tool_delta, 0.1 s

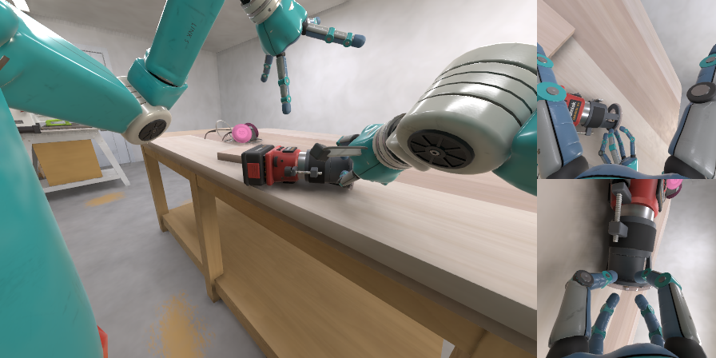R 163 97 342, 6 43 90, 69 -67 27, 39, tips 0 -26 122, 23 0 124, 0 26 123, -23 0 123. L 77 -69 426, 62 58 53, 31 -80 52, 126, tips 0 105 99, 104 0 100, 0 -104 100, -104 0 100. Camera 1108, 0 35 94, 100 0 0

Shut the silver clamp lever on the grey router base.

R501501482500500500548t500474501i528500499m500527500r473500500 L500500500t500500500i501500498m500498498r499500498
